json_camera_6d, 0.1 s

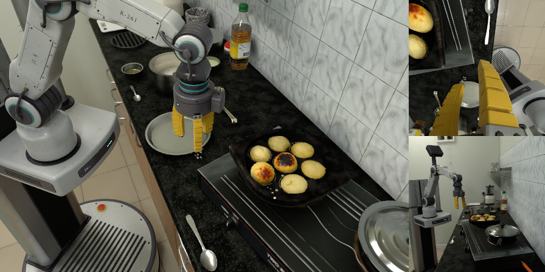R -23 3 770, -1 73 68, -76 44 -48, 55. Camera 758, 1 -73 -68
{"arm": {"position": [-0.023, 0.003, 0.770], "rotation": [0.649, 0.522, -0.553, -0.761, 0.436, -0.480], "gripper": 0.055}}

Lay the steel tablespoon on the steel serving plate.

{"arm": {"position": [-0.015, 0.052, 0.757], "rotation": [0.594, 0.548, -0.589, -0.804, 0.404, -0.436], "gripper": 0.053}}
